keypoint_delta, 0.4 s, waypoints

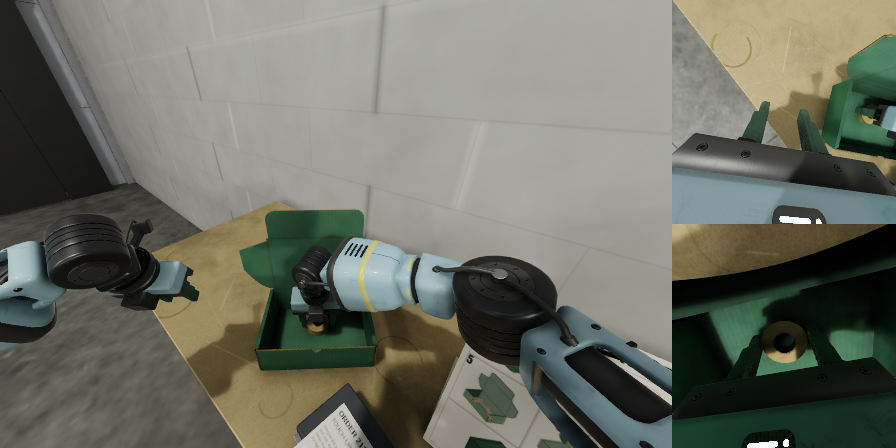R -46 526 383, -1 99 13, 100 0 4, 61. L -313 362 323, -3 89 45, 100 1 4, 40. Base. Camera 1324, 0 52 86, 100 0 0

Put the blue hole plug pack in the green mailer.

R500496500492500500508500501 B500500500
